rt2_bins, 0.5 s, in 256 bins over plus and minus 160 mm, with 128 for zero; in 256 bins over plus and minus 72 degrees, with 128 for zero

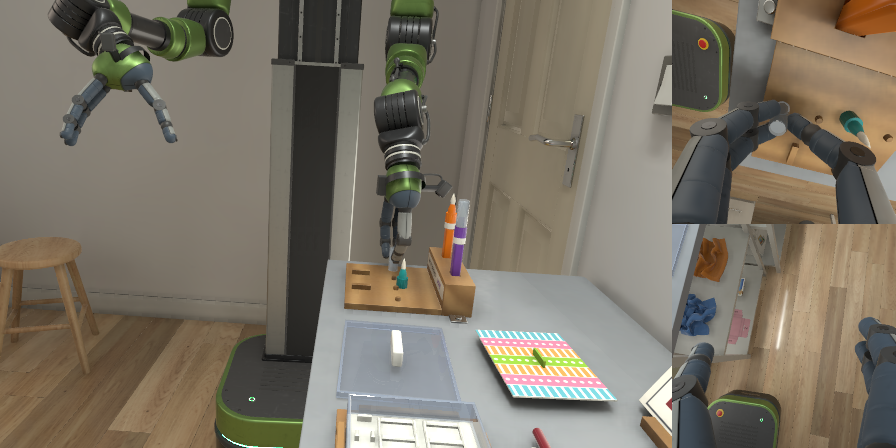R 582 -285 223, 54 13 -83, 19 -98 -3, 126, tips 0 -75 146, 12 74 147, -12 74 147. L 558 162 45, -5 -1 -100, 99 13 -5, 5, tips 0 10 145, 12 -12 146, -12 -12 146. Base. Camera 1399 35 330, -96 3 -28, 1 100 6

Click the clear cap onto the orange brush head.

0 128 128 128 128 128 128 0 128 128 128 128 128 128 128 128 128 130 132 154 128 129 134 255 128 128 128 128 128 128 128 128 128 128 128 128
